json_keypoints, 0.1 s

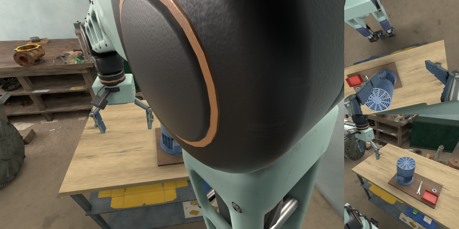R 388 232 332, -1 -1 -100, 0 100 -1, 138. Base. Head -7 40. Camera 4 125 710, 76 -9 -65, -11 -99 0
{"arm": {"points": [388.7, 233.3, 452.4, 388.2, 152.6, 333.6, 387.8, 310.5, 331.2]}, "base": [0.0, 0.0, 0.000], "head": [-0.114, 0.705]}

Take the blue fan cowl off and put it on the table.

{"arm": {"points": [416.6, 254.6, 428.8, 426.8, 173.7, 319.9, 420.6, 300.1, 300.8]}, "head": [-0.113, 0.704]}
